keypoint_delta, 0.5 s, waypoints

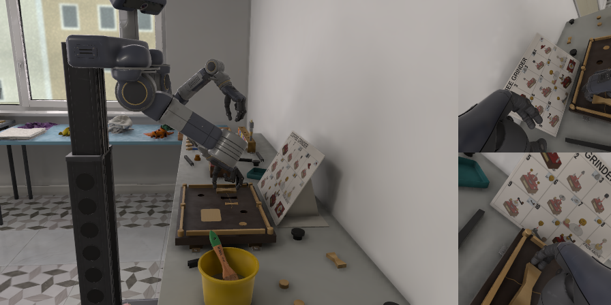R 0 486 1283, -1 100 1, 100 1 9, 72, tips 15 3 124, 24 91 126, 6 91 125, -10 40 66, -21 39 59. L 26 244 1463, 1 100 0, -82 1 57, 21, tips 15 -29 124, 24 -65 126, 7 -65 126, -10 -40 66, -21 -39 60. Base. Camera 555, 1 26 96, 100 -2 0

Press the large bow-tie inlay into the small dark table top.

R503498501518498500471501496t500516500i500488500m500488500r500500499l500500499 L500500500504500498497501503t500500500i499501500m500500500r500500500l500500500 B500500500
